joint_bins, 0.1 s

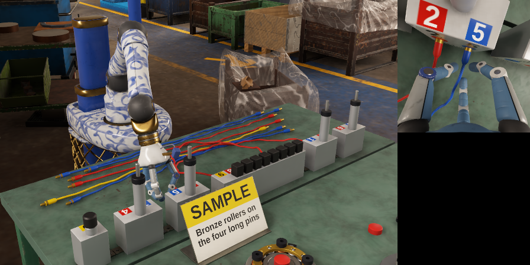R joints 16 44 -11 79 24 40 66, 663 -213 57, 37 -1 -93, -23 -97 -8, 29, tips 0 -21 147, 17 10 146, -23 12 148. Torso joints 504. Base. Camera 1652 -839 764, -73 56 -40, 61 79 -1

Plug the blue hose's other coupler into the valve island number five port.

128 127 128 128 128 129 128 44 128 128 128 128 128 128 130 127 127 128 128 128 128
